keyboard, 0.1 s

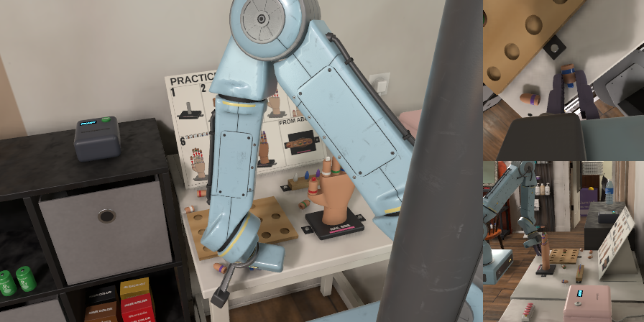R -4 592 589, 14 86 49, 96 0 -27, 16. Base. Camera 608, -2 51 86, 100 3 0

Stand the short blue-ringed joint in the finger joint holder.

> d1 x10
